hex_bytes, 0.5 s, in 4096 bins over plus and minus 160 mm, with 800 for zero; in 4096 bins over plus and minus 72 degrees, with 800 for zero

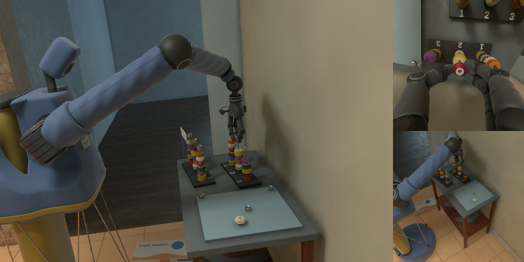R 152 533 1498, 0 100 -1, -24 1 97, 21, tips 0 -22 176, 15 21 178, -15 22 178. Base. Camera 736, -3 31 95, 100 9 0

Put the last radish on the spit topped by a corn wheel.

7F7807A0F800800800F5F8007F3808800800800800800800800800800
